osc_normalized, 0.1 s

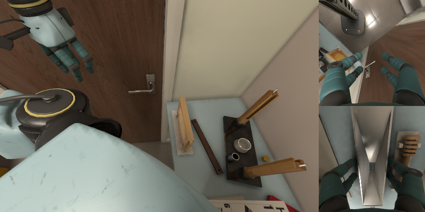R 160 -508 877, 0 0 -100, 63 -78 0, 69, tips 18 -43 131, 19 42 131, -19 43 131, -19 -43 131. L 167 388 1291, 0 0 -100, -11 99 0, 41, tips 19 29 131, 19 -29 131, -19 -29 131, -19 29 131. Base. Camera 103 45 1519, 42 36 -84, 65 -76 0

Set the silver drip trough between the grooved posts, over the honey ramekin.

[0.000, 0.000, 0.000, 0.000, 0.000, 0.000, -0.20, 0.000, 0.016, 0.000, 0.000, -0.019, 0.002, 0.000, -0.017, 0.000, 0.000, 0.017, 0.000, 0.000, 0.000, 0.000, 0.000, 0.000, 0.000, 0.26, 0.000, 0.000, 0.000, 0.000, 0.000, 0.000, 0.000, 0.000, 0.000, 0.000, 0.000, 0.000, 0.000, 0.000, 0.000]
